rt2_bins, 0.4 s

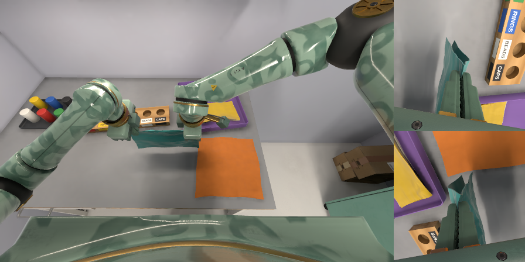R 409 11 959, 23 0 -97, -97 2 -23, 2. L 409 214 959, 23 -1 -97, 97 -1 23, 2. Base. Head 0 57. Camera 117 0 1419, 54 0 -84, 0 -100 0

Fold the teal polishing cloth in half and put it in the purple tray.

0 173 95 140 129 107 133 255 168 96 141 128 106 134 255 128 128 128 128 128
